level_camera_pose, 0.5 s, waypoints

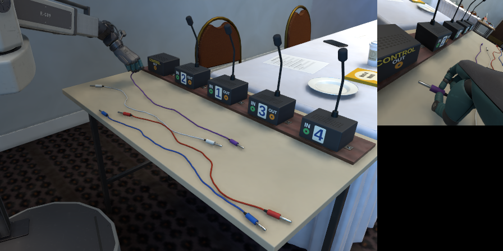R -246 505 1409, 14 97 20, 81 0 -59, 0, tips 18 37 105, 20 57 104, 7 33 70, -8 29 64, -17 31 57. Base. Camera 549, 0 49 87, 100 1 0
R439626602514597520581500441000t500500500i500500500m500500500r500500500l500500500 B500500500

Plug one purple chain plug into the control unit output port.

R444630609518597515564500423001t502518485i503484489r500500499l501499502 B500501500
